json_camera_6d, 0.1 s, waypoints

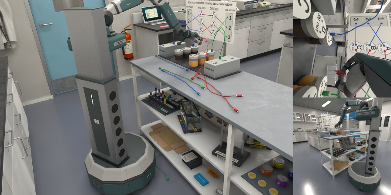R 435 -427 1851, 80 60 9, 39 -62 68, 1, tips 18 35 106, 19 57 107, 6 45 63. Base. Camera 1437, -8 -89 -44
{"arm": {"position": [0.435, -0.427, 1.851], "rotation": [-0.463, 0.512, 0.724, 0.387, -0.618, 0.685], "gripper": 0.001, "thumb": [0.018, 0.035, 0.106], "index": [0.019, 0.057, 0.107], "middle": [0.006, 0.045, 0.063]}, "base": [0.000, 0.000, 0.000]}

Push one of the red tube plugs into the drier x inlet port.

{"arm": {"position": [0.462, -0.424, 1.841], "rotation": [-0.410, 0.618, 0.671, 0.356, -0.569, 0.742], "gripper": 0.001, "thumb": [0.020, 0.050, 0.098], "index": [0.022, 0.042, 0.098], "middle": [0.006, 0.044, 0.063]}, "base": [0.000, 0.000, -0.001]}
